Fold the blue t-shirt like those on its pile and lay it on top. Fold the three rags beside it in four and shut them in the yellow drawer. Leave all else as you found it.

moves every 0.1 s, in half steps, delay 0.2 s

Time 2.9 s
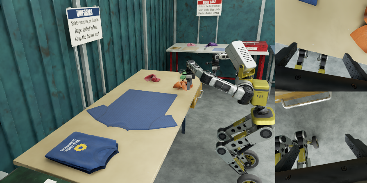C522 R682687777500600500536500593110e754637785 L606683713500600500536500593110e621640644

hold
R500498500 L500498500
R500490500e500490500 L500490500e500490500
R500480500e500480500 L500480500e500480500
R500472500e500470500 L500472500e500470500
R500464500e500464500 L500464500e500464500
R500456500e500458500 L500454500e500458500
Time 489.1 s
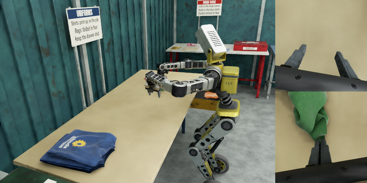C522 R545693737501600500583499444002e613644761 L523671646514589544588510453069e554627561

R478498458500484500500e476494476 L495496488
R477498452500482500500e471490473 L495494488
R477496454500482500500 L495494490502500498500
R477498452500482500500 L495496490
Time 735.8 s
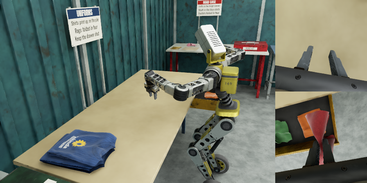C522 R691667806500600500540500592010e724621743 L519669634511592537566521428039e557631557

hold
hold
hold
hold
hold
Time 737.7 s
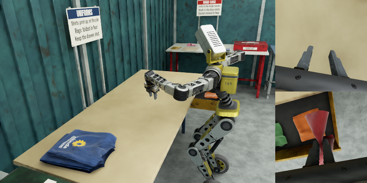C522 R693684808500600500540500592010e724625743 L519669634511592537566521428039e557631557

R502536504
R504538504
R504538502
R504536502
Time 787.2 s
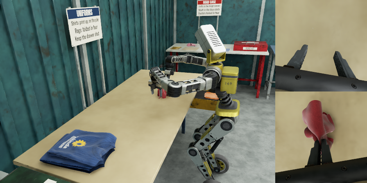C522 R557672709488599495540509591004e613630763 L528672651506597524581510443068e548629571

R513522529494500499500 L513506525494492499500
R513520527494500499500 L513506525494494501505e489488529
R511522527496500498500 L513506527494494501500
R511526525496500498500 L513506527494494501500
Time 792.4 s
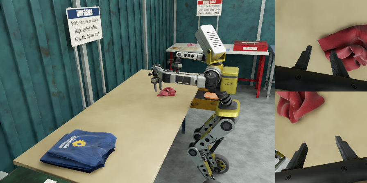C522 R582673760487598483451509587070e659634780 L536688711506600504583493556044e548632639

R506498516502482504500 L500512498e498496498
Le500492500
R500500500
hold
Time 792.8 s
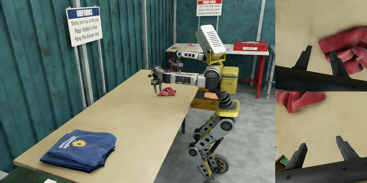C522 R583673764487598483440506580070e661634780 L536690711506600504583493556044e548632639

L500502502
L500510502500502500500
L500520502500504500497
L500526500500506500500
L500526502500506500500
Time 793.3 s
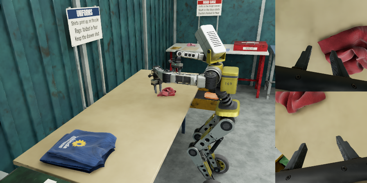C522 R583673764487598483440506580070e661634780 L536692711506600504583493555044e549633639

L500524502500506500500
L500522502500506500500
L500514500
hold
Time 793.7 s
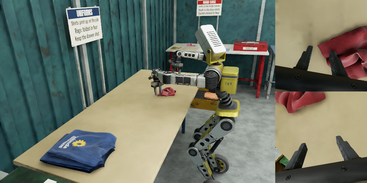C522 R583673764487598483440506580070e661634780 L536697712506600503586493551041e549636640

hold
L500500500
hold
L500504500
L500508500
L500508500
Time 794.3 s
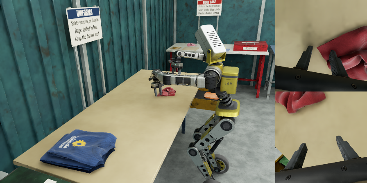C522 R583673764487598483440506580070e661634780 L536698712506600504586493551041e549636640

L500508500
L500508500
L502508500
L502510500
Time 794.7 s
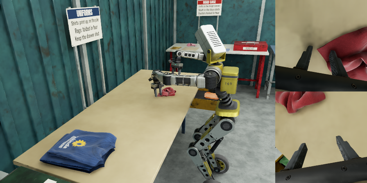C522 R583673764487598483440506580070e661634780 L536700712506600504586493551041e549637640

L502512500
hold
L502510500
hold
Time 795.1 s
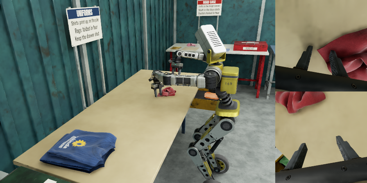C522 R583673764487598483440506580070e661634780 L536701712505600503586494551041e549637640

L502508500500500498496
L502508502
L504508504502500498494
L504508504
L506508503500502498497
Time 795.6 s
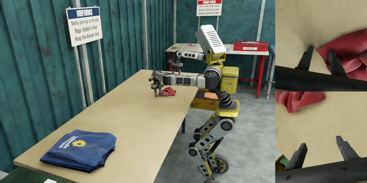C522 R583673764487598483440506580070e661634780 L536701712505600503586494551033e549638640

L508508503
L509508505500500498496
L511508505502500498500
L509508505502502498497
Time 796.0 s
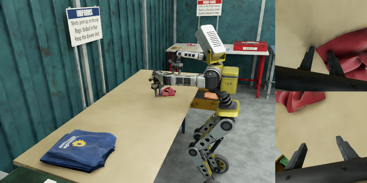C522 R583673764487598483440506580070e661634780 L536701712505600503586494551027e550638641

L511508505
L509508505500500498496
L511508505
L506508501500500500497
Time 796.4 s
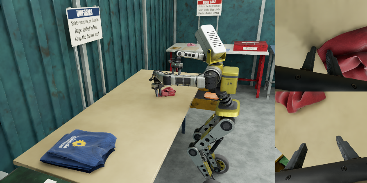C522 R583673764487598483440506580070e661634780 L537701713506600504586493550021e550638641

L506508501
L504508502500500500497
L506508501
L504508502498500498497
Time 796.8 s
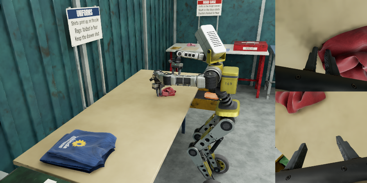C522 R583673764487598483440506580070e661634780 L538701713505600504586493551014e550638641

L506508501
L506508501498502500497
hold
L504510502500500500495
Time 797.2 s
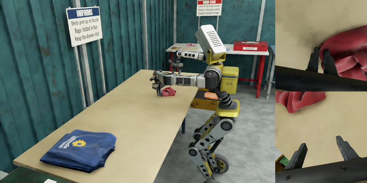C522 R583673764487598483440506580070e661634780 L539701714506600504586493550008e550638641

L506510503
L508508503
hold
hold
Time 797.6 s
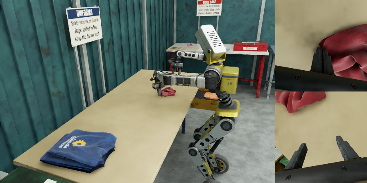C522 R583673764487598483440506580070e661634780 L539701714506600504586493551002e550638641

hold
R500498498498496500500 L499482494500506504500
R498496496496492502503 L497454488503512510500
R497494494494488505500 L493434487507516513500
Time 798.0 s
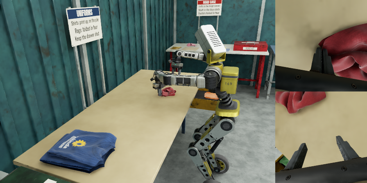C522 R583673764487598482439506579070e661634780 L540699714505600504587494549002e550637641

R497496492495488507500 L493432487507516513500
R497496492495492507500 L492434485507516513500
R495496492496494504500 L494436482507518513500e486460465
R493494493496492504500 L494436479507520513500e488458461
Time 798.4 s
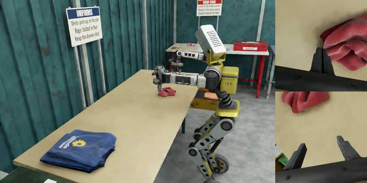C522 R583672762484596477433507574073e662634780 L538685711495599510592501538002e546629633

R493494493494492505504 L492436479508520515500e490462461
R495496492494494505500 L494436480508520515500e492468463
R493494493496494504500 L494436480507520513500e494468462
R493494493496494504500 L494436480507518513500e496468462
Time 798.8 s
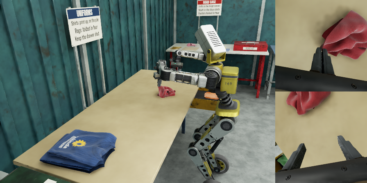C522 R581670761483595473429507570077e661634780 L537671706486598517596509525002e544621625

R493494493494494505503 L494436480509518513500e498468462
R495496492494494505500 L494436482510520515500e498474462
R495496492494494505500 L494436482508520515500e500476464
R493494491494494505500 L496438480506518516500
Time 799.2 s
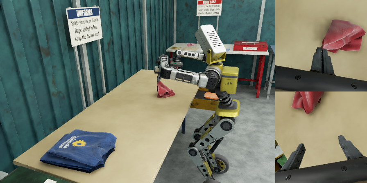C522 R580669759481593469425507566080e661634780 L535657702479594526598519512002e543615616

R493494489496492504500 L496440480504516516500
R493494489496492504500 L496440482504516518500
R493494489496494504504 L496440482504518518500
R493492489495494507500 L496440480504518518500
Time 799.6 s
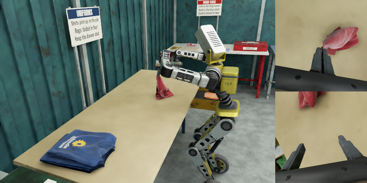C522 R579668757480591465422506562080e660635780 L535644698471590533595530500002e543609610

R493492487495492507500 L496442482504516516500
R493494489496492504500 L496442482504516516500
R491494489496494504500 L496440482504516518500e509476473
R491492489497494506500 L496440482504516518500e509476471
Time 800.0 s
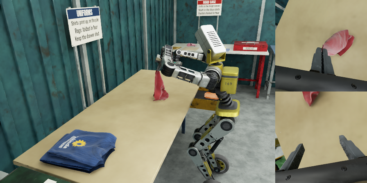C522 R577666754478589461418505558084e659635780 L534631694465585540590542489002e545605604

R493492489495494507503 L498440482504516518500e510480475
R493494487495492507500 L496440484502516518500e510482479
R490494485495492507503 L496438484500514518500
R488492483495494507500 L496438484500512520500
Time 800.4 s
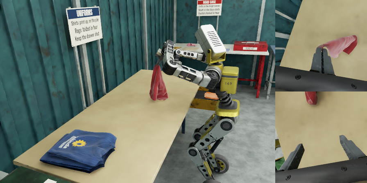C522 R575665752476587456415503553087e658635780 L533618690459579546582554480002e547601598

R488492483495494507500 L496440484500512520500
R488492483495492507500 L497438486500512520500
R488494485495494507500e496494500 L497442486500512518500
R493496493e498494500 L497464492499508512500
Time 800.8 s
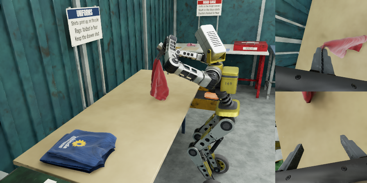C522 R573663748474584452413501548088e656636780 L532604687453572550571565473002e549597595

hold
R500500500
hold
hold
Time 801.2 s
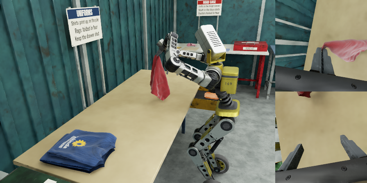C522 R572662747473583450412500548088e656635780 L532600686451570552566569470002e550596595

hold
hold
hold
hold
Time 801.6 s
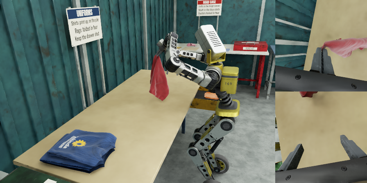C522 R572662747473583450412500548088e656635780 L532600686451570552566569470002e550596595

hold
hold
hold
hold
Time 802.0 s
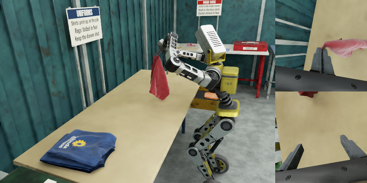C522 R572662747473583450412500548088e656635780 L532600686451570552566569470002e550596595

hold
hold
hold
hold
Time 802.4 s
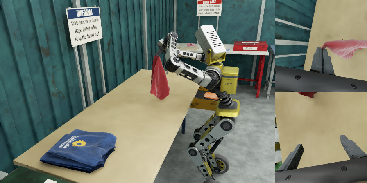C522 R572662747473583450412500548088e656635780 L532600686451570552566569470002e550596595

hold
hold
hold
hold
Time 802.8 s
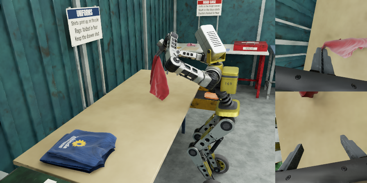C522 R572662747473583450412500548088e656635780 L532600686451570552566569470002e550596595

hold
hold
hold
hold
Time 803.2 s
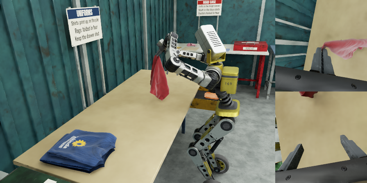C522 R572662747473583450412500548088e656635780 L532600686451570552566569470002e550596595

hold
hold
hold
hold
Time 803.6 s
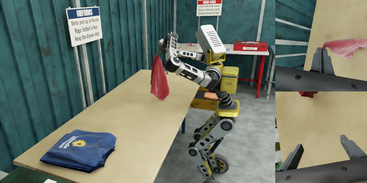C522 R572662747473583450412500548088e656635780 L532600686451570552566569470002e550596595

hold
hold
hold
hold
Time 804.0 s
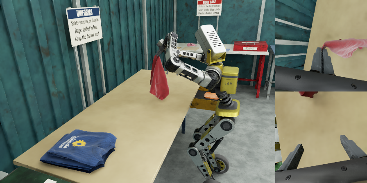C522 R572662747473583450412500548088e656635780 L532600686451570552566569470002e550596595

hold
hold
hold
hold
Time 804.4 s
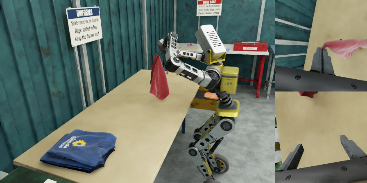C522 R572662747473583450412500548088e656635780 L532600686451570552566569470002e550596595

hold
hold
hold
hold
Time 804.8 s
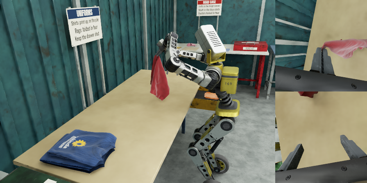C522 R572662747473583450412500548088e656635780 L532600686451570552566569470002e550596595

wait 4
R500500500500498500500
R498498496 L500498498495508507500
R497498492498498502500 L500496498489514511500
R497496490496498502500 L498494498485516514500
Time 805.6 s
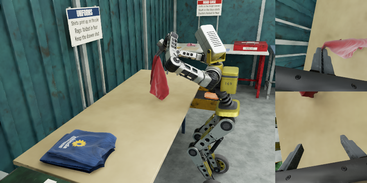C522 R572662747474583450412500547088e656635780 L532600686451570552564570467002e550596595

R497498490496498502497 L498494498485518514500
R495498490496498502500 L498496498485518514500
R495496490496498502500 L498496496487518513500
R495496490496498502500 L500496498487518515500
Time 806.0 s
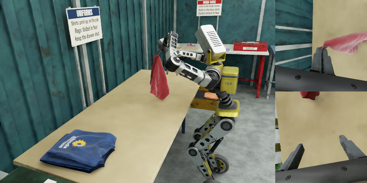C522 R571662745473581448411500546085e655636780 L532599685450570551552571452002e550595595

R497496490496498502497 L498494498487518515500
R497496490 L498494498485518514500
R497496492498498502500 L498496498485516514500e506490499
R495498490496496502500 L500496498485516514500
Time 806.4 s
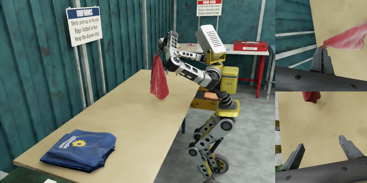C522 R570661743472579445410499545082e655636780 L531597685449570550537570439002e550595595

R495498490496498502497 L500494498487518513500
R495496490496498502500 L498494498487518513500
R497496490 L498496498485518514500
R497498488496498500500 L498496498485518516500
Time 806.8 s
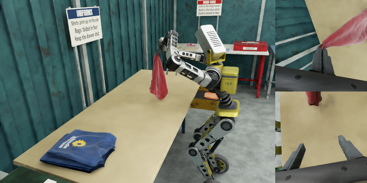C522 R569660741472577443410499543079e654636780 L531597685449570550521567428002e551594595

R495498486 L500498500485518514500
R493496487496500502500 L500498498485516514500
R492496485496500502496 L500498498485518514500
R494498484496498500500 L500498498485518514500
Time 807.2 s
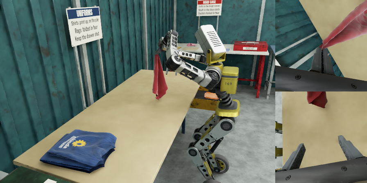C522 R568660738472576441409499542079e653637779 L531596684448570549505559420002e551593595

R494496484496498500500 L498500498485518512500
R495496486496500502500 L498498500485518512500
R494496484496500502497 L500498500485518514500
R492498485496498500500 L502498498485518514500
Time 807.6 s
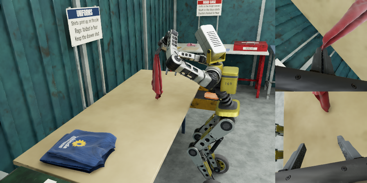C522 R567659735472574438409499541075e651637779 L530596684448571548488550414002e551593595

R492496485496498500500 L500498498485516514500
R492496485496498500500 L498498498485516514500
R494496484496500502497 L500498500485518514500
R494498484496500502500 L500498498485518512500
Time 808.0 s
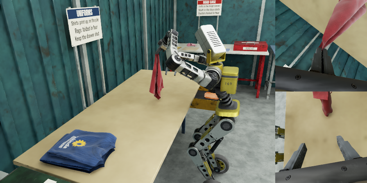C522 R565658731472572436408500540072e649638779 L530595684446570547472538412002e551592596

R495498486496500500500 L500498498487516511500
L500500500493510507500
L500500500496504502500
R500500500
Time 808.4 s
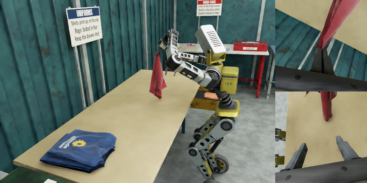C522 R564658729471570434408501540069e648639779 L530595683446570547460527413002e552592596

hold
hold
hold
hold
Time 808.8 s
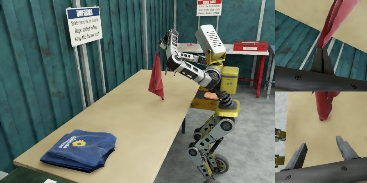C522 R564658729471570434408500540069e648639779 L530595683446571546460527413002e552592596

hold
hold
hold
hold
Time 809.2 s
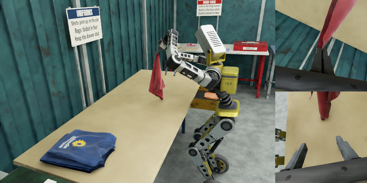C522 R564658729471570434408500540069e648639779 L530595683446571546460527412002e552592596

hold
hold
hold
hold
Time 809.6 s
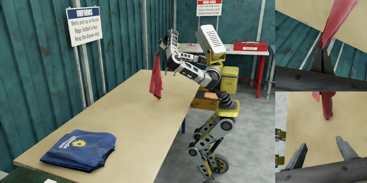C522 R564658729471570434408500540069e648639779 L530595683446571546460527412002e552592596

hold
hold
hold
hold
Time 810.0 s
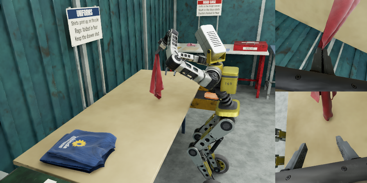C522 R564658729471570434408500540069e648639779 L530595683446571546460527412002e552592596

hold
hold
hold
hold
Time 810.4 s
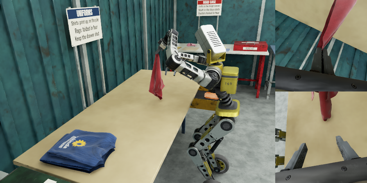C522 R564658729471570434408500540069e648639779 L530595683446571546460527412002e552592596

hold
hold
hold
hold
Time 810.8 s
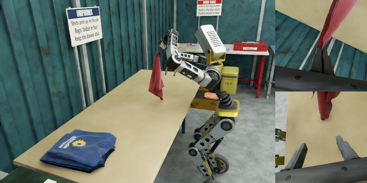C522 R564658729471570434408500540069e648639779 L530595683446571546460527412002e552592596

hold
hold
hold
hold
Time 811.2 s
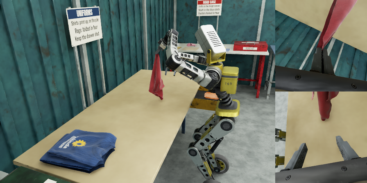C522 R564658729471570434408500540069e648639779 L530595683446571546460527412002e552592596

hold
hold
hold
hold
